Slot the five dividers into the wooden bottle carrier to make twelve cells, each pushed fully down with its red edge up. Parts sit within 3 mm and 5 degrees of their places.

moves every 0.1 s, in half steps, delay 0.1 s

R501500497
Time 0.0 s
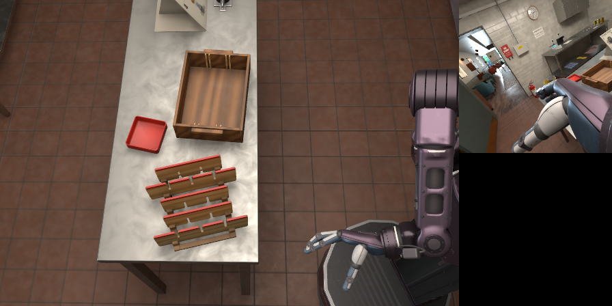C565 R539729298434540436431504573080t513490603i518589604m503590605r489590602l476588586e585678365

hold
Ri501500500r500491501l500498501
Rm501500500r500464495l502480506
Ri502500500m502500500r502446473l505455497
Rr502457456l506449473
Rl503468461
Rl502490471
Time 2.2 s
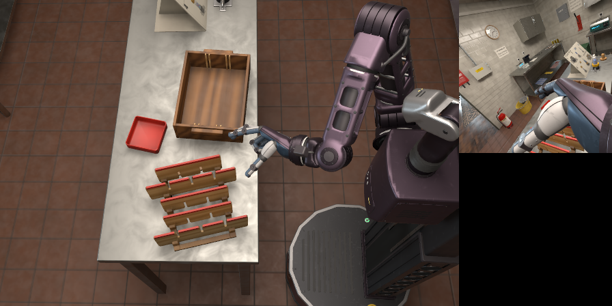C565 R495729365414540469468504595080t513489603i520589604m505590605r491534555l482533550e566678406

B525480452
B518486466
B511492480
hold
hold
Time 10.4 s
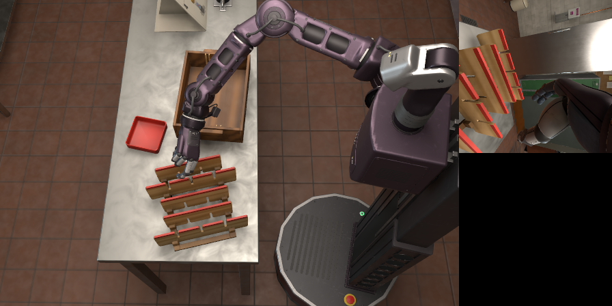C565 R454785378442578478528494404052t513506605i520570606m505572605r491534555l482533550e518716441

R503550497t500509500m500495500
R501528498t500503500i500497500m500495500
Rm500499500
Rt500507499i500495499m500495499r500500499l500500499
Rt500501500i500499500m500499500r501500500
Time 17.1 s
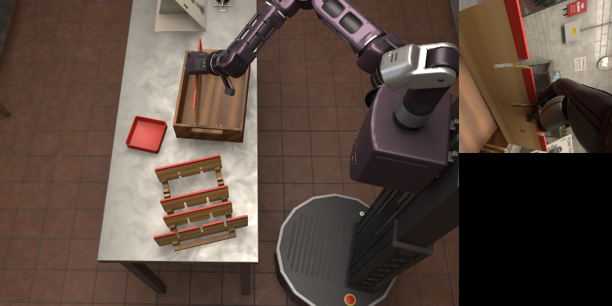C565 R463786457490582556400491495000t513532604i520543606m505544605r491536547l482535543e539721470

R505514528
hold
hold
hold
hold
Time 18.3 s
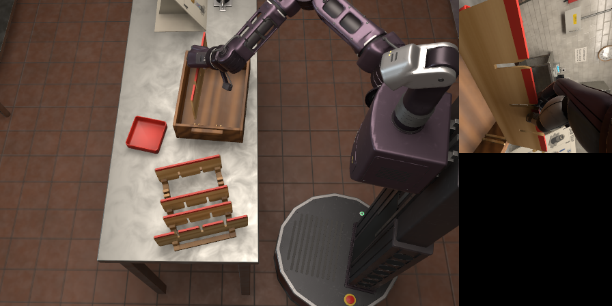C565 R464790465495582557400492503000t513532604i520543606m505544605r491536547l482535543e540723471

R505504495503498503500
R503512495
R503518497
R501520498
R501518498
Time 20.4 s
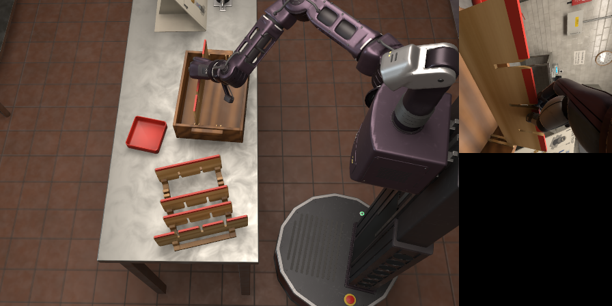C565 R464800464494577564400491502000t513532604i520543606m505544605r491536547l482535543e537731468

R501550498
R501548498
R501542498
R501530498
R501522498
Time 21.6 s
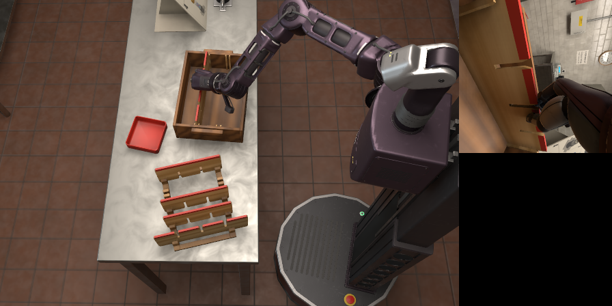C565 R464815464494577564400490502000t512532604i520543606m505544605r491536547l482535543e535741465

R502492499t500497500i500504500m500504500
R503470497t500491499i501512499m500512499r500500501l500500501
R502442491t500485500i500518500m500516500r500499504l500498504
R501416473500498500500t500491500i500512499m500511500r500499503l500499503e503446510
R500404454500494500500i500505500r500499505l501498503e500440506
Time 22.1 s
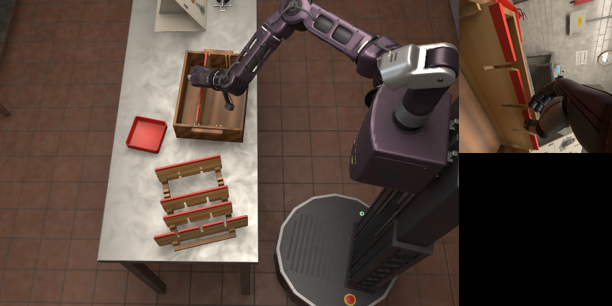C565 R464810463494577564400490502020t512522604i520555605m505555605r491536549l482534544e536738467

R503416433500480500500r500500503l501500504e502446506
R503442418500468500500e503466505
R504460412502460499500t500501501r500500502
R503474410502458499500l500500501
R503484410502458499500e492486492
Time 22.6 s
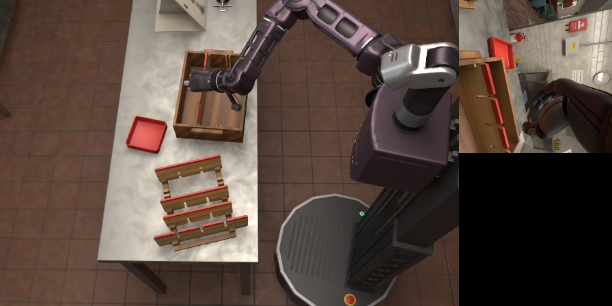C565 R464792446480576561402490480029t512518604i520560605m505560605r492535554l482533549e536727468

R503490410500458500500r500499501e489488489
R503492410500458500500e486490485
R503494410499456498500
R503494410502456499500
R504496412502456499500
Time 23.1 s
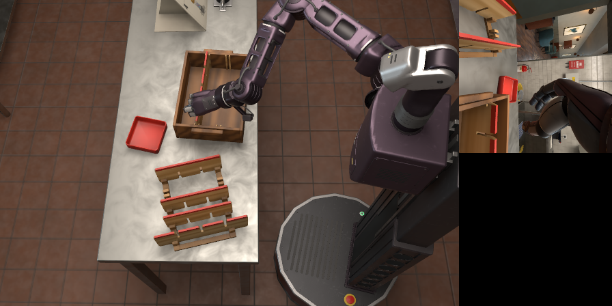C565 R464790425460576551415491448028t512519605i520560605m505560605r492534555l482533550e533725465

R503496410500456500500e483494482
R501496411500456500500e479494477
R501498411500458500500e476494471
R503500410500458500500e475498469
R502500413500458500500
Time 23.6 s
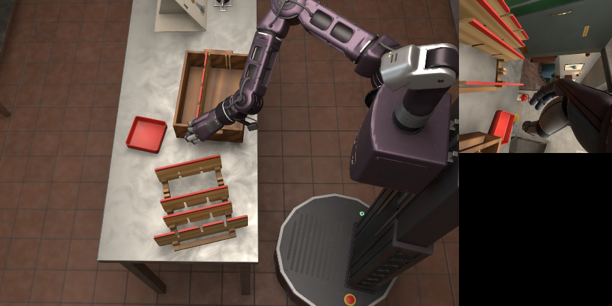C565 R464790403445576535439492421028t512519605i520560605m505560605r492534555l482533550e528724459

R502500413500456500500
R502502413500456500500
R502504413500456500500
R501504411502456499500
R500506413502456499500
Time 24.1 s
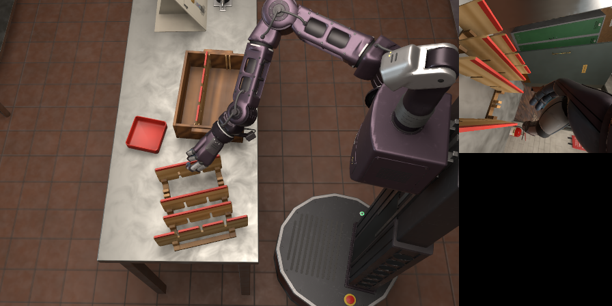C565 R464790382436576514470493405028t512519605i520560605m505560605r492534555l482533550e523723451

R500506413500458500500
R500508413500458500500
R502508413500458500500
R499510411500456500500
R501512409500458500500
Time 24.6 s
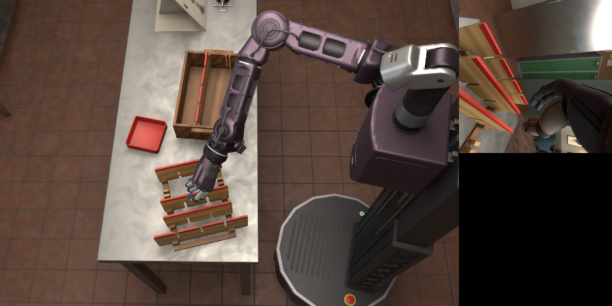C565 R463792361435576492505494400028t512519605i520560605m505560605r492534555l482533550e516723438

R499514409502462499500
R499514419500476500500
R501512435500488500500
R504508460500496500500
hold
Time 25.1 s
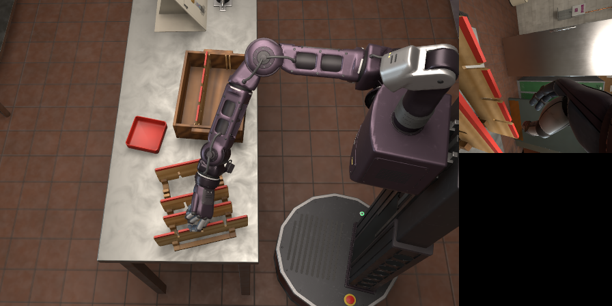C565 R463796342439576478527494404028t512519605i520560605m505560605r492534555l482533550e511725421

hold
hold
hold
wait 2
R502500501
hold
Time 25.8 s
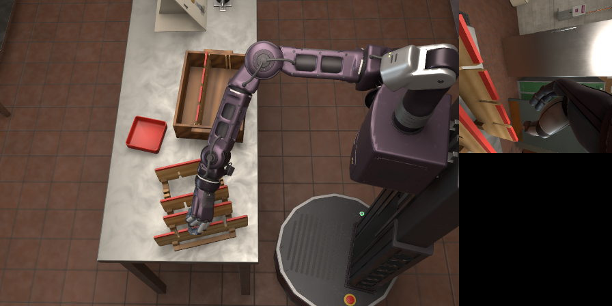C565 R463796341439576478528494404028t512519605i520560605m505560605r492534555l482533550e511725419

hold
hold
R501518498t500506500i500495500m500495500
R500536500
R502556499498498501500t500506500i500495500
R500560500t500506500i500495500m500495500
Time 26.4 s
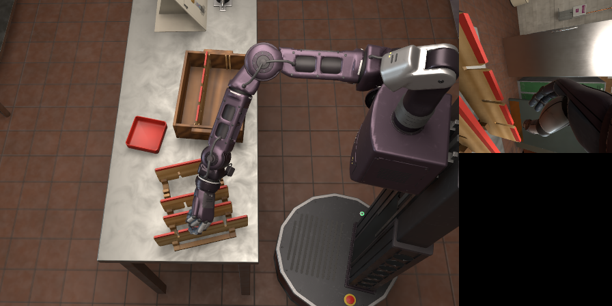C565 R463799342439576478528494404020t512523605i520556605m505556605r492534555l482533550e511728420

R502560499500500500500t500505500i500495500
R501550498t500506500i500495500m500495500
R503536497t500506500i500494500m500495500
R503526497t500506500i500494500m500495500
R502514499t500506500i500494500m500495500
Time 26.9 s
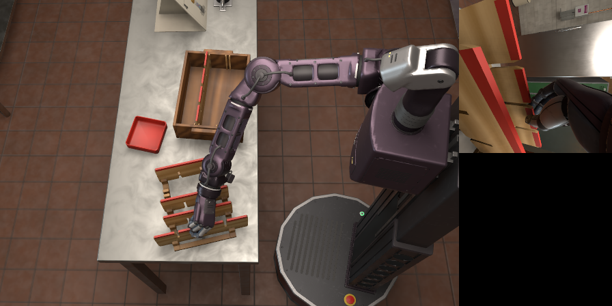C565 R463812342439576477528494404005t513531605i520549606m505550605r492534555l482533550e512741418

R502508499t500501499i499499499m500495500
Rt502517493i498492496m500494496r500500499
Rt505531483i496485493m499488492r500500498l500500498
Rt507540473i495480490m499483488r500500497
Rt507538475l501500498
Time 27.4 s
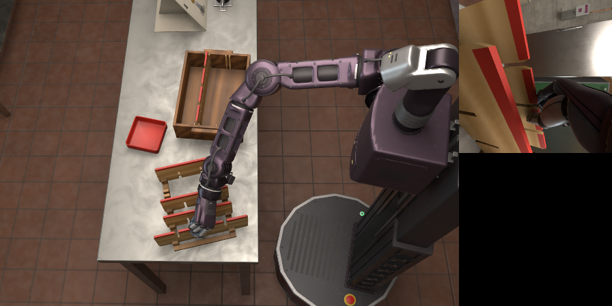C565 R463814342439576477528494404000t512533605i520546605m505546605r492534555l482533550e512743418

Rr500500498l501501498
Rr500500498
R502500499r500500498l500500498
R502488499
R502468499i495479489r500500498l500500498
R504436499
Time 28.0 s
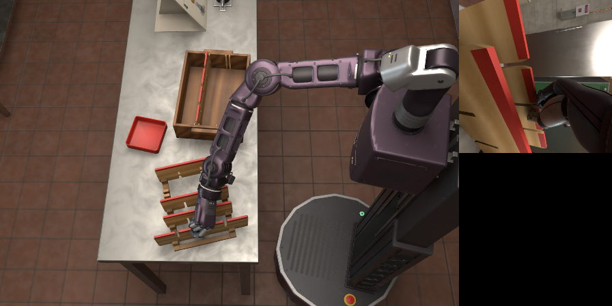C565 R463813342439576477528494404000t512535604i520546605m504546605r492534550l482533545e512742418

R509408502
R519388507t507536476r500501498l500501499
R531386517
R543402536500502500500
R552430565499508498500
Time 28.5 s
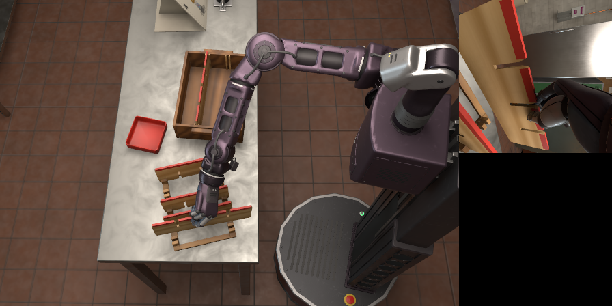C565 R467790344439576478528494404000t511535604i519546606m504546605r492535548l482535544e512723423

R549458584498518499500
R538480589498530499500i496479489r500501499l500501499
R525494585499538498500e533498576
R515500579499542498500e529502561
R510500576499542498500
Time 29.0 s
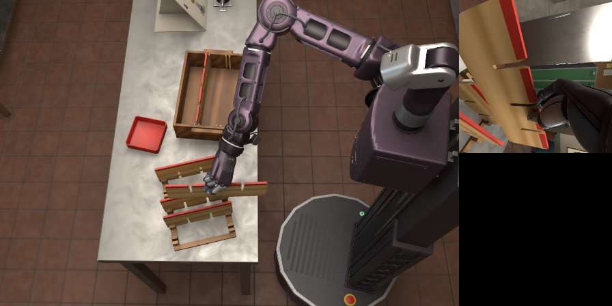C565 R475783362436576488510492401000t512535604i520546605m504547605r492535547l482535543e519714443

R508500577499544498500
R508502577499542498500
R506500577499544498500
R504500578499542498500
R502500576500542500500
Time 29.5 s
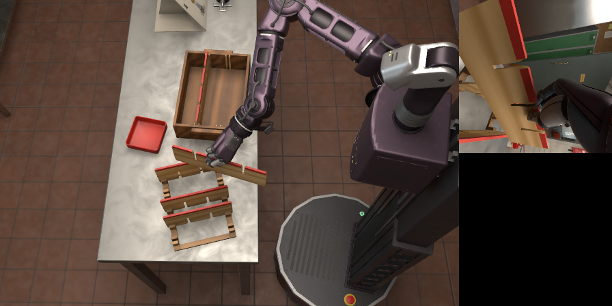C565 R477783382437577509475491404000t512535604i520546605m504547605r492535547l482536543e526717456

R502502576500542500500e527504532
R502502576500544500500
R502500576499544498500
R502500578499544498500
R502502578498544499500
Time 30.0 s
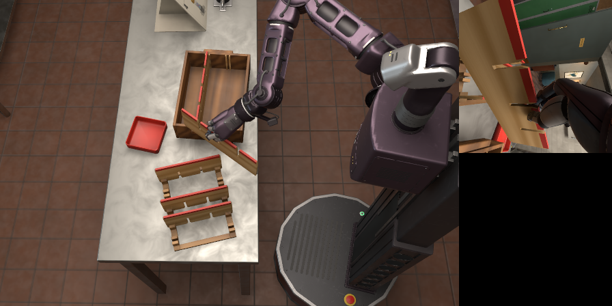C565 R477783404446578531440490420000t512535604i520546605m504547605r492535547l482536543e533718464

R502502578498544499500e525502522
R502502576499542498500
R502500576500542500500
R502502578500544500500
R503502580499544498500
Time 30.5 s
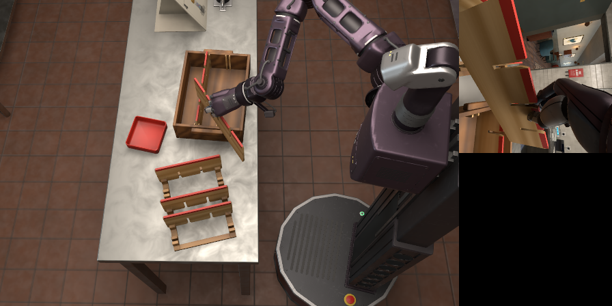C565 R478784421459579545418490443000t512535604i520546605m504547605r492535547l482536543e539720470

R505502579499544498500e521502515
R504502578499542498500e518498512
R505504579500544500500e518498514
R507504579499544498500
R509508580499542498500
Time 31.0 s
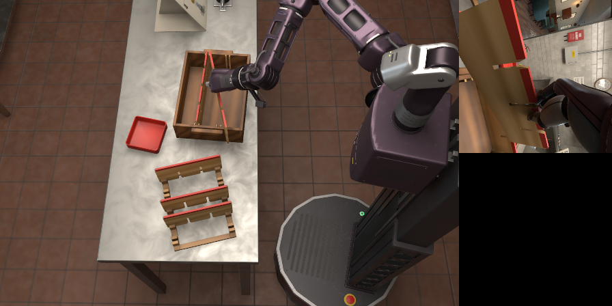C565 R479785444480580557403490480000t512535604i520546605m504547605r492535547l482536543e544721474

R509512582499538498500
R511518580500528500500
R509520566500516500500
R507516544
R505508519t508536477r499501500
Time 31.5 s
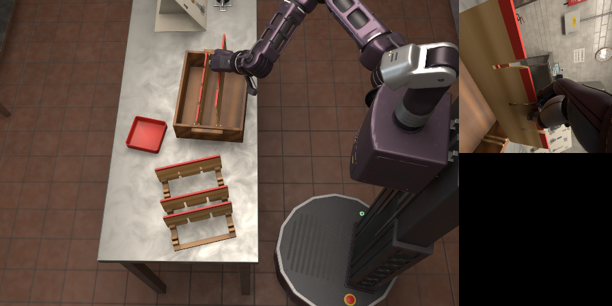C565 R482789462495581559400492503000t512535604i520546605m504547605r492535547l482536543e550724477

hold
R501498496
hold
hold
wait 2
R499498496
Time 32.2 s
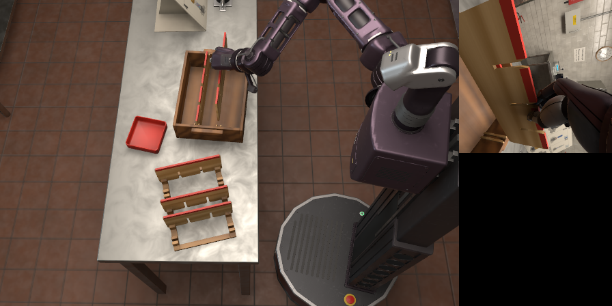C565 R482790464495581559400492503000t512535604i520546605m504546605r491536547l481536542e552724478

Re498492499
hold
hold
hold
R505500497496502501500
R507504494492502502500
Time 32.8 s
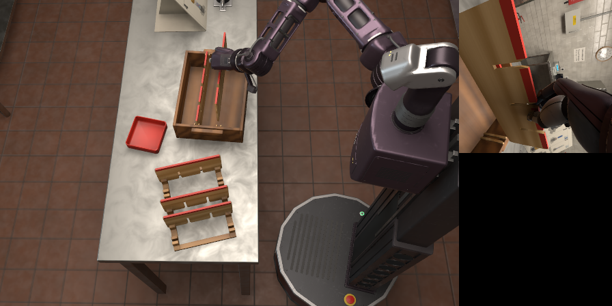C565 R482790464495581559400492503000t512535604i520546605m504546605r491536547l481536542e551723478

R507510494492502502500
R503516497
R501520498
R499518498i495478488m499482488
R500516500
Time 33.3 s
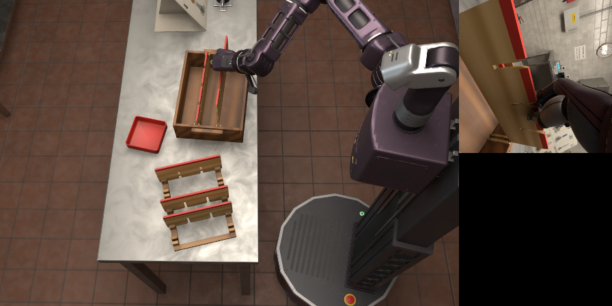C565 R482793463495583556401491505000t512535604i520546605m504546605r491536547l481536542e552725478

R503512503502500501500
R502510499504500501500
R501508496506500500500
R500508492506500498500
R500506492506500500500
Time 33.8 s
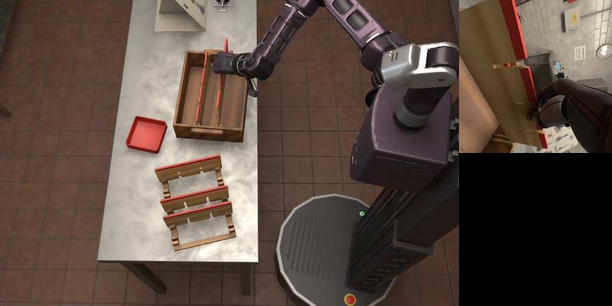C565 R482796464495582557401490504000t512535604i520546605m506546605r491536547l481536542e550727478

R500502494506500500500
hold
hold
hold
R502508493502500499500
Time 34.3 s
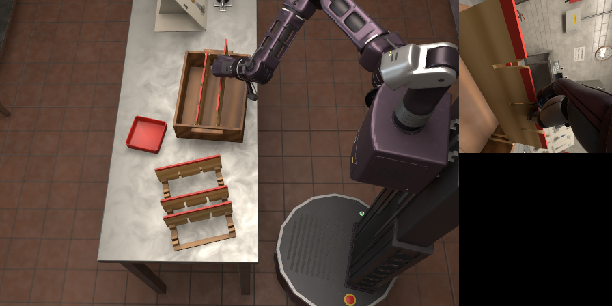C565 R482797463495580560401490504000t512535604i520546605m506546605r491536547l481536542e549728477

R502518491504500499500
R502528491504500499500
R501534496e485516490
R501544498i495479488
R501550498t507535478
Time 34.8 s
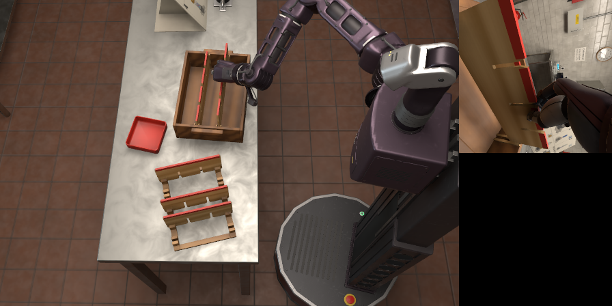C565 R482802462495578562401491504000t512535604i520546605m506546605r491536547l481536542e546731475

R501548498
R501542498
R501532498
R501524498
R501512498
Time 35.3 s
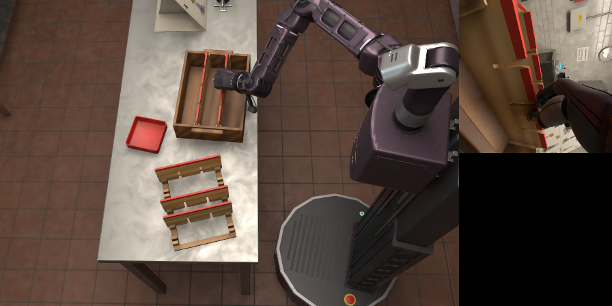C565 R482814462495578562401491504000t513535604i520546605m506546604r491536547l481536542e544737473

hold
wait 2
Rt503520491i497489495m499490495
R501500498t501500500i500500501m500499500
R501498498t500498500i500502500m500502500
R501494498t500496500i500504500m500504500
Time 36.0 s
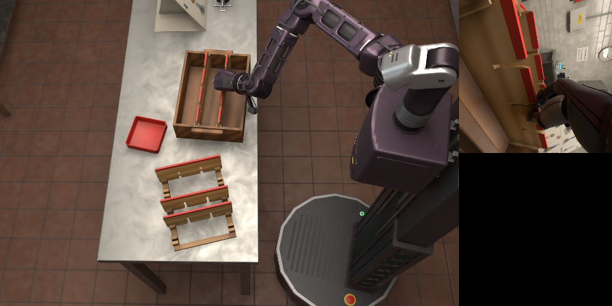C565 R482814462495578562401490504000t512534604i520547606m506547605r491536547l481536542e544738473

R501472498t500489500i500510499m500510500r500500501l500500501
R498444494t501484499i500514499m499514500r501497503l501498503e506464509
R495414483500498500500t501489500i500509500m499509500r500499504l501497504e509446512
R490402470500492500500m499503500r500498504l500499503e506442509
R487414458502480501500r500500505l500500502e508450506
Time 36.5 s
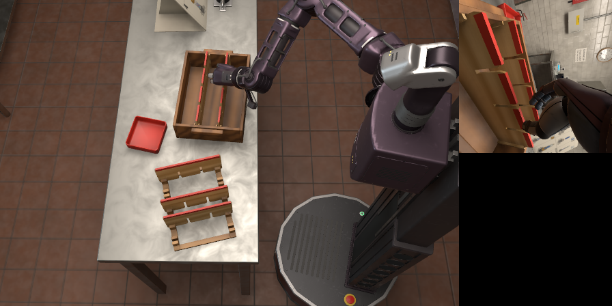C565 R482803460494579562400491503029t513519604i521560605m505560605r492534550l482533546e545733474

R485438450502466501500l500500501
R485466450502458501500t500501500l500500501
R485478450502456501500r500500502l500500501
R485486450502458501500l500500501e512510507
R485490450502458501500l500500501e510510506
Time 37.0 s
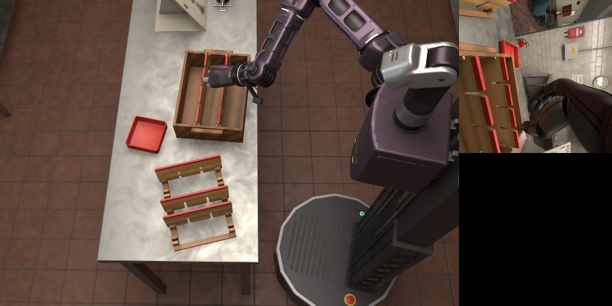C565 R478792451478577559403490477028t513519605i520560606m505559605r492534555l482534548e547725475

R484494448502458501500l501499502e508504506
R483492451503456503500e502494501
R482494449503456503500e498494499
R483496451502458501500
R483496451501458502500
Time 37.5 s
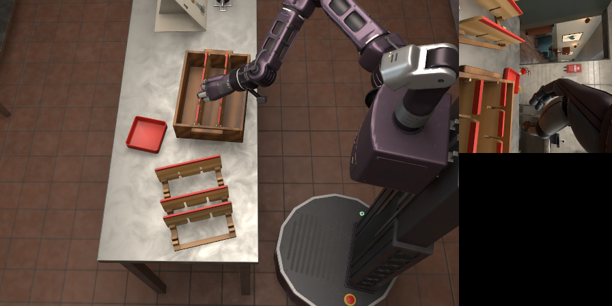C565 R472790437455575549419490442028t513519605i520560606m505559605r492534556l482533550e547725476

R483500451501458502500
R483498451501456502500
R483498451503456503500
R483498451503458503500
R482500449502458501500
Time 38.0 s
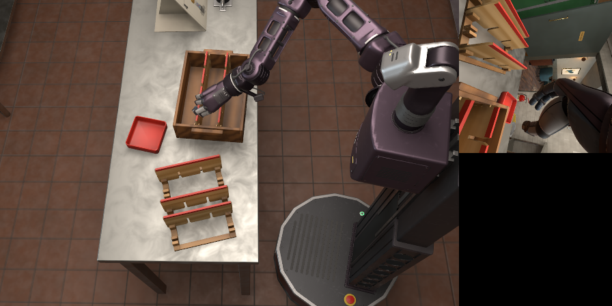C565 R467790426440574531444490417028t513519605i520560606m505559605r492534556l482533550e545724474

R481502451502458501500
R481504451502458501500
R483504453502458501500
R483504451502458501500
R481506451501456502500
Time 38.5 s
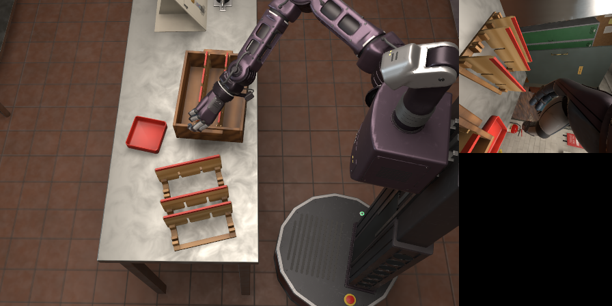C565 R463790414432573510476491403028t513519605i520560606m505559605r492534556l482533550e539724470

R481508451501456502500
R481508453503458503500
R481510451503458503500e467522468
R478512448502460501500
R477514444502462501500
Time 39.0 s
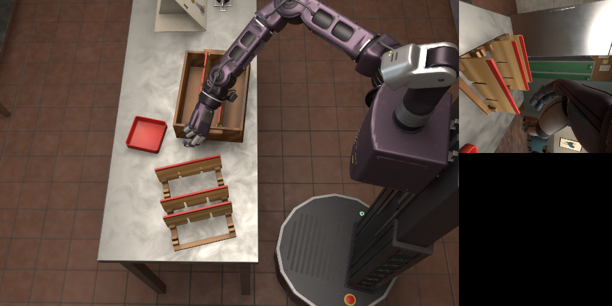C565 R457793402431571487512493401028t513519605i520560606m505559605r492534556l482533550e531727463

R478514442502472501500
R482514447501484502500
R489510466
R496504485
hold
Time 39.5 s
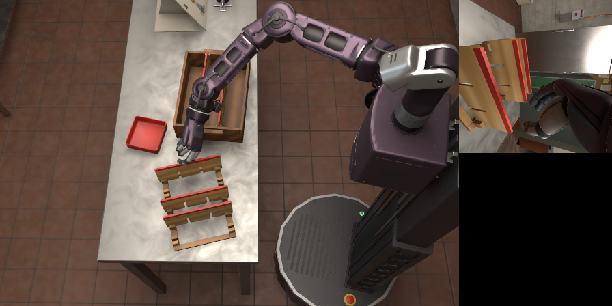C565 R453796391434571476528494404028t513519605i520560606m505559605r492534556l482533550e523732453

hold
hold
R501516498t500505500i499494500m500496500
R502536499502500499500
R502554499t500505500i500494500m500496500
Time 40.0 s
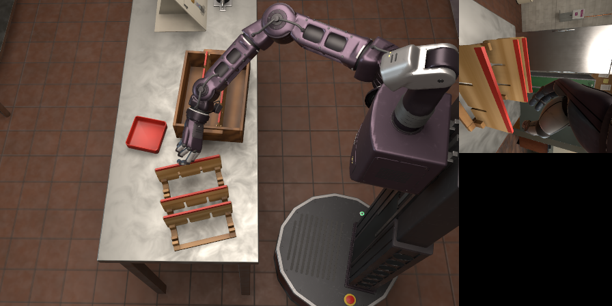C565 R453798391434571476528494404023t513521605i520557606m505558605r492534556l482533550e523733452

R501560498t500504500i500494500m500496500
R503558497t500504500i500494500m500496500
R503550497t500504500i500494500m500495500
R501538498t500504500i500494500m500495500
R501528498t500505500i500494500m500495500
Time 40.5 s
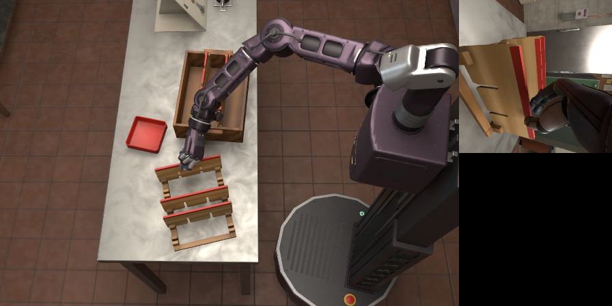C565 R453811391434571476528494404009t513528605i520548606m505551605r492534556l482533550e523743450

R501516498t499505500i500494499m500495500
Ri500497499m500495500
R501502498t500500499m500495500
Rt501509497i498494498m500498498
Rt503524490i496487495m499492495r500500498l500501499
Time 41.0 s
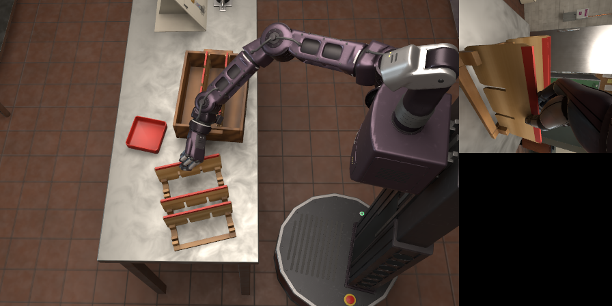C565 R453814391434571477528494404002t512529605i521544606m505544606r492534556l482533550e523747448

Rt506537480i494481491m499486491l500500498
Rt506538476i494478488m499484489r500500497
Rm499483489l501500498
Rr500500498l501501498
R501488498t506536477i493477488r500500498
